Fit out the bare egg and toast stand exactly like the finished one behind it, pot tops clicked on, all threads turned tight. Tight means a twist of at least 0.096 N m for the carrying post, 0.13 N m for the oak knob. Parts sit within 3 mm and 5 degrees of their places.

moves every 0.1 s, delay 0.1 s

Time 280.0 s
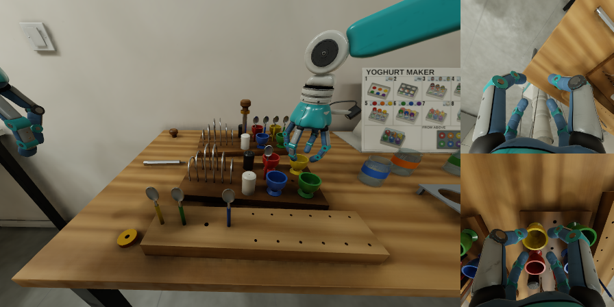C529 R546550336500600499422499438043t500473623i528500623m500529623r472500623e597472292 L421526300502600501516499599049t500531623i531500623m500469623r468500623e368441259 E500530

R481479461501493500500t500507497i489500496m500489496r511500496
R479482457500493500500t500501500i498500500m500499500r502500500e502484498
R476483457499493500500t500506498i491500497m500491497r509500497e494484501
R472483459500492500500t500510496i486500494m500487494r514500494
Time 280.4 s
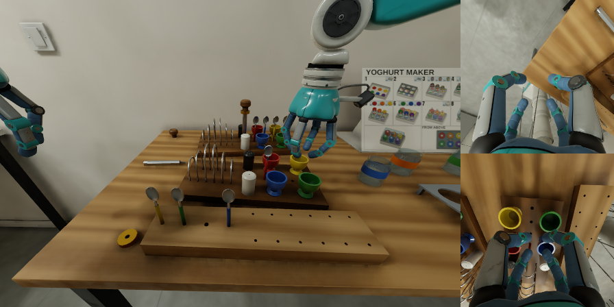C529 R539541322500600500428500430027t500480621i519500621m500519621r481500621e599465290 L421527300502600501516499599049t500531623i531500623m500469623r468500623e368441259 E500530

R467484462500492500500t500499501i501500501m500501501r500500501
R463483467500493500500t500502500i496500499m500496499r504500499
R459484471500493500500t500494504i509500505m500508505r491500505
R456485476500492500500t500497502
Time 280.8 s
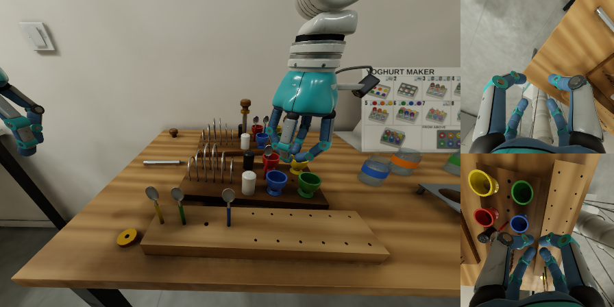C529 R524534306500600500436500423019t500483621i514500620m500515620r486500620e592459293 L421526300502600501516499599049t500531623i531500623m500469623r468500623e368441259 E500530

R456488479500492500500
R458492481500493500500r497500501e459496505
R467500486500494500500
R478509490500496500500i501500500
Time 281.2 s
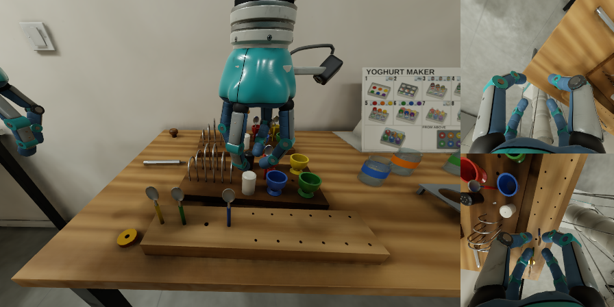C529 R506529297500600500446500416026t500480623i519500623m500520623r480500623e575457296 L421526300502600501516499599049t500531623i531500623m500469623r468500623e368441259 E500530

R489513495500498500500
R497512498
R500506499
hold
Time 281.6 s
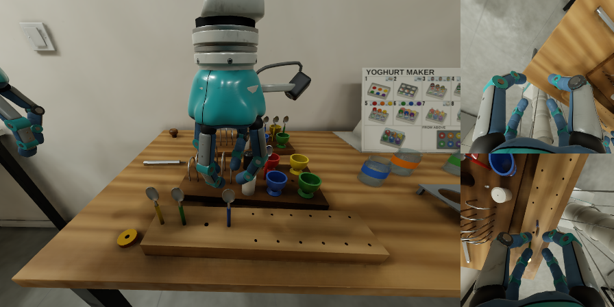C529 R500534295501600500449501414027t500480623i520500623m500520623r480500623e568461297 L421527300502600501516499599049t500531623i531500623m500469623r468500623e368441259 E500530

hold
R500499500
hold
hold
